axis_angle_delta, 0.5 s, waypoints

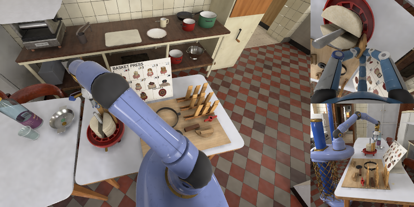R 507 355 221, -6 0 -100, 100 -5 -6, 5, tips 0 -14 147, 7 5 144, -7 5 144. Base. Head -13 54. Camera 11 135 832, 57 -13 -81, -22 -97 0

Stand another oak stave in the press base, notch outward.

position: -0.2 -0.2 -1.1; rotation: -0.39 0.68 0.61 0.2; gripper: 0.0; thumb: 0.0 1.8 -1.0; index: -0.3 -1.2 -0.5; middle: 0.3 -1.2 -0.5
base: 0.0 0.0 0.0
